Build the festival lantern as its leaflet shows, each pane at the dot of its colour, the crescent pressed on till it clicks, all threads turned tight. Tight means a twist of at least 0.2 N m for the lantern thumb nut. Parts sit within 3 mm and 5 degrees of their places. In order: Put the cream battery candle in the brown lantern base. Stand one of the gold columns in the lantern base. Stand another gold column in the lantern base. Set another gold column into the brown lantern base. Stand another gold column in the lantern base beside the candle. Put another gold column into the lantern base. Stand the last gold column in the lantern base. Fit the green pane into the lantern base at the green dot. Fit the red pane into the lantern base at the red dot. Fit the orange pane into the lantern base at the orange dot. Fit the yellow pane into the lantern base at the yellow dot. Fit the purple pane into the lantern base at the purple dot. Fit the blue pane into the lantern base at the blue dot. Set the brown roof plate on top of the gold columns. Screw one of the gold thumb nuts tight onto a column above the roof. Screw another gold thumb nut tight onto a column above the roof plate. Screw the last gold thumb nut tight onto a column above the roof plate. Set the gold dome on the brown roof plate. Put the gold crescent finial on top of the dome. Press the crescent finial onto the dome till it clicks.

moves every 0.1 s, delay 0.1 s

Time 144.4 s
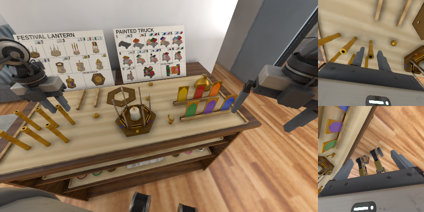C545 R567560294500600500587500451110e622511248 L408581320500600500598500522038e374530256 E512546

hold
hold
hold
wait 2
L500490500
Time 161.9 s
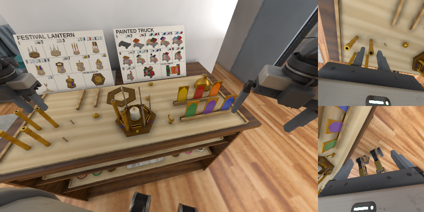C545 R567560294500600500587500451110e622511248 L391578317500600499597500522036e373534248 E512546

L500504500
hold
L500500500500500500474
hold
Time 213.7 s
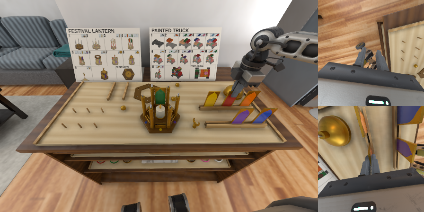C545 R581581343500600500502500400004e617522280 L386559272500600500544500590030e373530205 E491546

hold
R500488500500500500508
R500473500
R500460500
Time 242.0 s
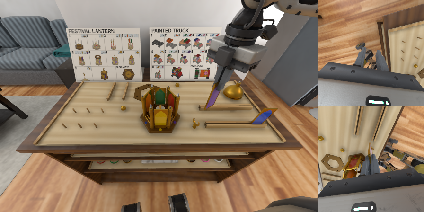C545 R544552320501600500557500418004e609505285 L386560272500600500544500590030e373530205 E491546

R454479503500479500500e464481521
R454481503500479500500e462484520
R456486502500480501500
R461493501500482501500
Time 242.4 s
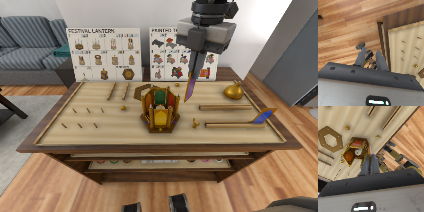C545 R523543321501600500580499440004e592496294 L386560272500600500544500590030e373530205 E491546

R476506501500489500500
R492516501
R500513501
hold
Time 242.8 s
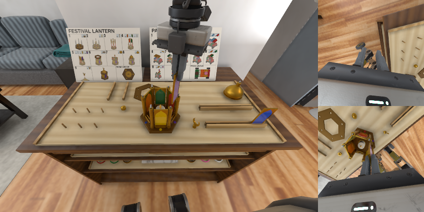C545 R514547321501600500588499452004e583496299 L386560272500600500544500590030e373530205 E491546

hold
hold
R501504500
R501509500
R500517499
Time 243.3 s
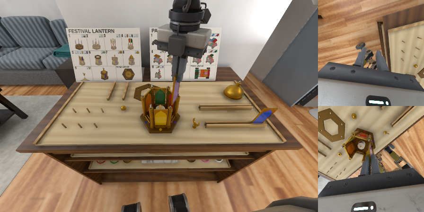C545 R515548321501600500587500452004e583497300 L386560272500600500544500590030e373530205 E491546

R500524499
R500531500e501509504
R500536500
R500535500
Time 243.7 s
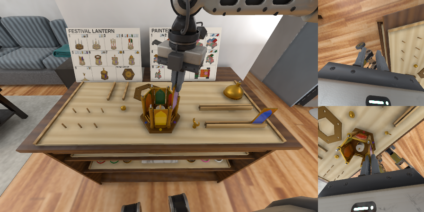C545 R515556321501600500587499451004e584501301 L386560272500600500544500590030e373530205 E491546

R500531500
R500523500
R500516500
R500513500
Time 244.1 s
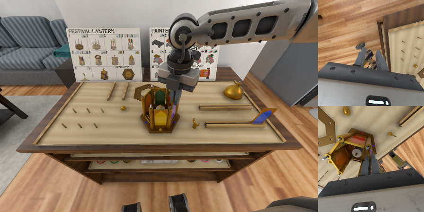C545 R515572321501600500587499452004e584506303 L386560272500600500544500590030e373530205 E491546

R500511500
R500507500
hold
hold
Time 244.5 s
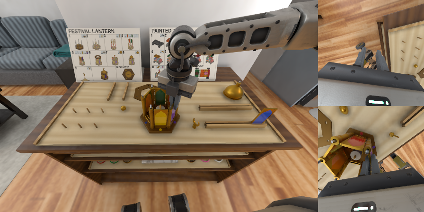C545 R515577321501600500587500452004e584509304 L386560272500600500544500590030e373530205 E491546

hold
R500499500500500500516
hold
R500500500
hold
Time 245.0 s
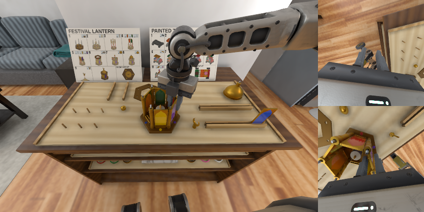C545 R515576321501600500587500452020e584509304 L386560272500600500544500590030e373530205 E491546

hold
hold
hold
hold
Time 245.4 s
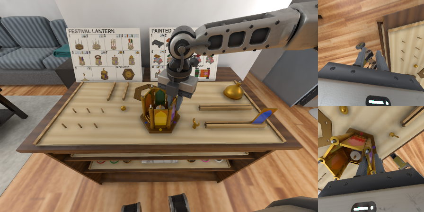C545 R515577321501600500587500452020e584509304 L386560272500600500544500590030e373530205 E491546

R500489500
R501476500
R505465500500501500500e505482491
R513462500500503500500
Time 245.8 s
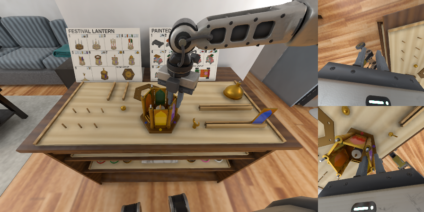C545 R515571321500600500587500452020e584507303 L386560272500600500544500590030e373530205 E491546

R529474499500509500500
R544492498500516500500
R551503499500518500500
R550506499500518500500
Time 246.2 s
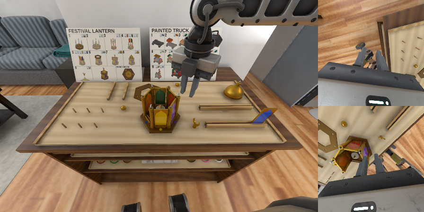C545 R527560321500600500580500440020e595503296 L386559272500600500544500590030e373530205 E491546

R550507498500518499500e536512471
R551507498500517499500e533513469
R550507498500517500500e531517468
R550507498500517500500e527519468
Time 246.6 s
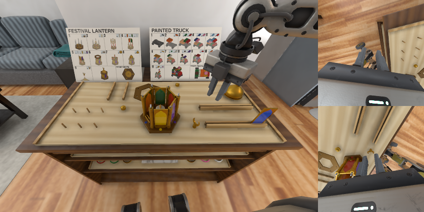C545 R549563320500600501561500420020e612509283 L386559272500600500544500590030e373530205 E491546

R550507499500517499500
R550507498500517499500
R550507498500517500500
R551507498500517500500
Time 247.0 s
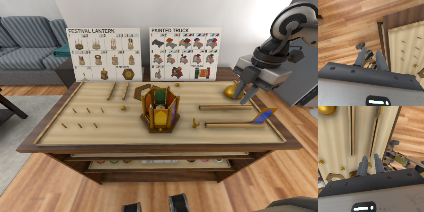C545 R572566319500600500538500407020e623518268 L386560272500600500544500590030e373530205 E491546

R550507499500517499500
R548506499500517499500
R541505499500514500500
R531504499500511500500
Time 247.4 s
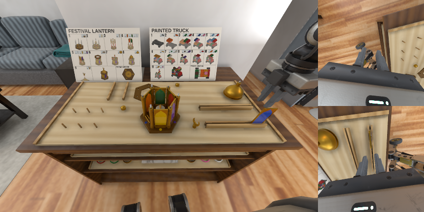C545 R594569319500600500512500401020e628527256 L386559272500600500544500590030e373530205 E491546

R517502499
hold
hold
hold
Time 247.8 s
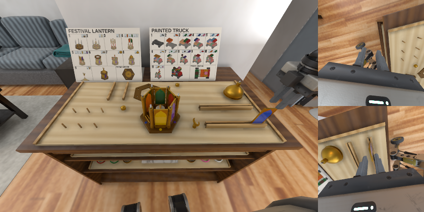C545 R602570318500600500502500400020e629529252 L386559272500600500544500590030e373530205 E491546

R499511500
R499522500
R500525500
R500521501500501500500
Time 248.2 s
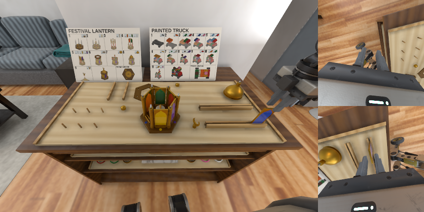C545 R602575318500600500502500400020e629530252 L386559272500600500544500590030e373530205 E491546

R500512500
R500504500500500500500
R500500500
R500499500500500500486
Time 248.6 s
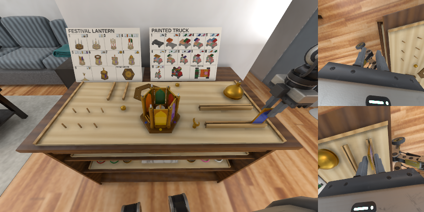C545 R602581318500600500502500400020e629530251 L386559272500600500544500590030e373530205 E491546

hold
hold
R500500500500500500497
hold
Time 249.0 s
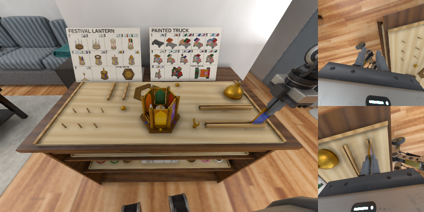C545 R602581318500600500502500400004e629530251 L386559272500600500544500590030e373530205 E491546

hold
R500488500500500500508
R499475500
R493463501
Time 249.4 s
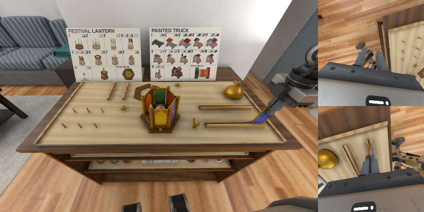C545 R602579318500600500502500400004e629530251 L386559272500600500544500590030e373530205 E491546

R485456501500501500500
R472461501500507500500
R459471501499513500500
R452480501499514500500e491477524
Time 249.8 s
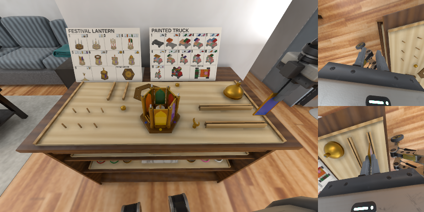C545 R595562319500600500497500400004e628526257 L386559272500600500544500590030e373530205 E491546

R449485501500514500500
R449486501500514501500
R449487501500514501500
R449486502500514500500e478473529
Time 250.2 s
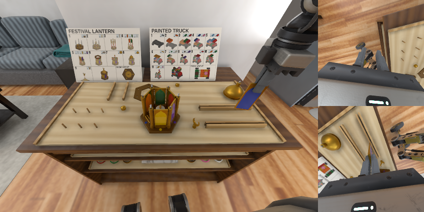C545 R573554319501600500476500403004e622516269 L386560272500600500544500590030e373530205 E491546

R448486501500514501500e474471528
R448486501500514501500
R449486501500514500500
R449486502500514500500
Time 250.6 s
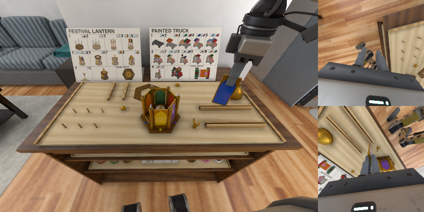C545 R550548319501600500456500410004e611504282 L386560272500600500544500590030e373530205 E491546

R449486502500514501500
R449486501500514501500e460477518
R449486501500514501500e457477514
R449486501501514500500
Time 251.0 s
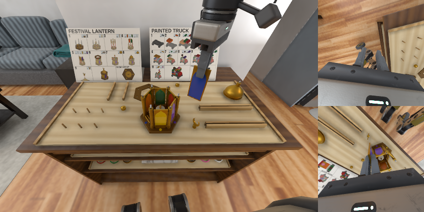C545 R528542320501600499437500422004e593493292 L386560272500600500544500590030e373530205 E491546

R449486502501514500500
R449487502500514501500
R450492501500514501500
R457508501500511500500
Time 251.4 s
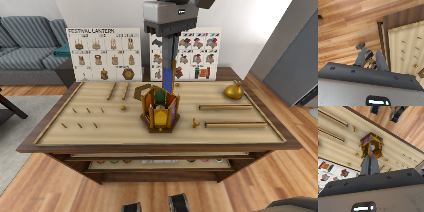C545 R505535320501600500422500438004e573486297 L386559272500600500544500590030e373530205 E491546

R466524501500508500500
R482529501500505501500e485506506
R495525500
R500514499
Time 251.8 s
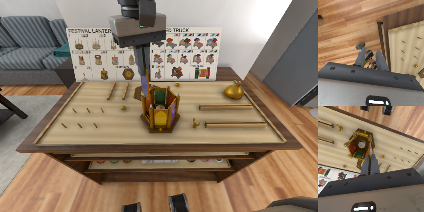C545 R490543320501600499414500449004e559487300 L386559272500600500544500590030e373530205 E491546

hold
R501500500
hold
hold
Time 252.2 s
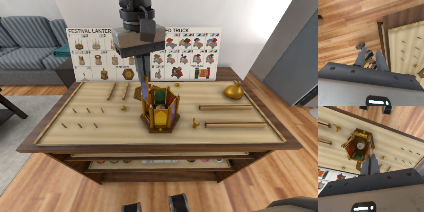C545 R490547320500600500414500449004e559488300 L386560272500600500544500590030e373530205 E491546

hold
R500504500
R500508501501500499500
R500514501
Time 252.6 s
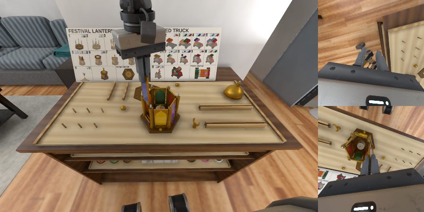C545 R490548320500600500414500449004e559488301 L386559272500600500544500590030e373530205 E491546

R500520500
R500530500
R500537500
R500538500
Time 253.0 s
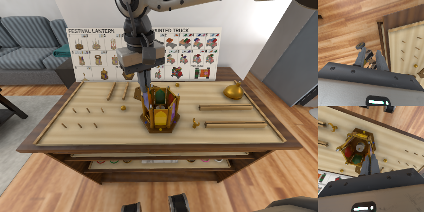C545 R490559321501600500414501449004e559491303 L386559272500600500544500590030e373530205 E491546

R500534500
R500526500
R500518500
R500514500
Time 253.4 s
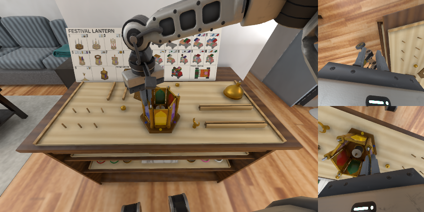C545 R490573321501600500414501449004e558497306 L386559272500600500544500590030e373530205 E491546

R500512500
R500508500
hold
hold
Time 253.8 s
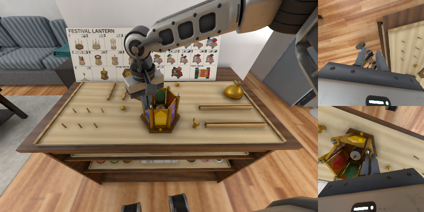C545 R490577321501600500414501448004e557500307 L386559272500600500544500590030e373530205 E491546

R500500500
hold
hold
hold
R500500500500500500516
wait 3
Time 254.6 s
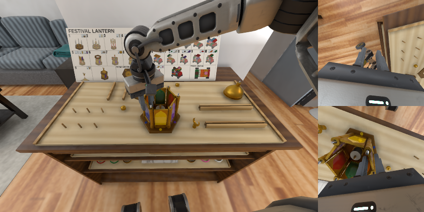C545 R490576321501600501414501448020e557500307 L386559272500600500544500590030e373530205 E491546

hold
hold
hold
hold
